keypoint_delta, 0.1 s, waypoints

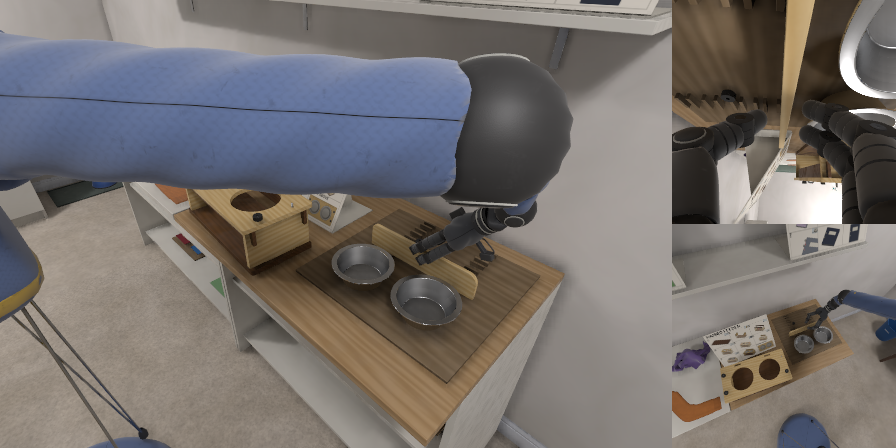R 229 589 771, -47 74 48, -72 0 -70, 36, tips 0 -30 176, 15 28 178, -15 28 178. Base. Camera 685, 0 56 83, 100 0 0

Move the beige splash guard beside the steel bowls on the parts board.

R493524507504501501497501495t500500500i500500500m500500500 B500500500
